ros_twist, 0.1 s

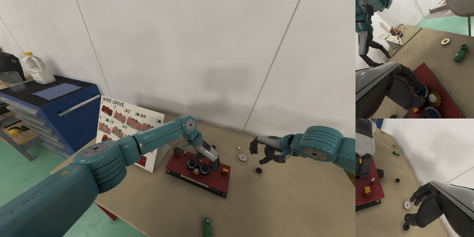R 409 -371 162, 0 0 -100, 100 0 0, 32, tips 15 23 124, 24 71 125, 6 70 125. L 426 -162 99, 0 1 -100, 41 91 1, 35, tips 15 -22 124, 24 -72 125, 6 -72 125. Base. Camera 131 -10 600, 79 -9 -61, -11 -99 0

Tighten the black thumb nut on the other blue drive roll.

right_twist: {linear: {x: 0.000, y: 0.000, z: 0.000}, angular: {x: 0.00, y: 0.00, z: 0.00}}
right_gripper: {position: 0.032}
right_thumb: {thumb_x: 0.000, thumb_y: 0.000, thumb_z: 0.000}
right_index: {index_x: 0.000, index_y: 0.000, index_z: 0.000}
right_middle: {middle_x: 0.000, middle_y: 0.000, middle_z: 0.000}
left_twist: {linear: {x: -0.002, y: 0.003, z: -0.004}, angular: {x: 0.01, y: 0.00, z: 1.49}}
left_gripper: {position: 0.035}
left_thumb: {thumb_x: 0.000, thumb_y: 0.000, thumb_z: 0.000}
left_index: {index_x: 0.000, index_y: 0.000, index_z: 0.000}
left_middle: {middle_x: 0.000, middle_y: 0.000, middle_z: 0.000}
cmd_vel: {linear: {x: 0.000, y: 0.000}, angular: {z: 0.00}}
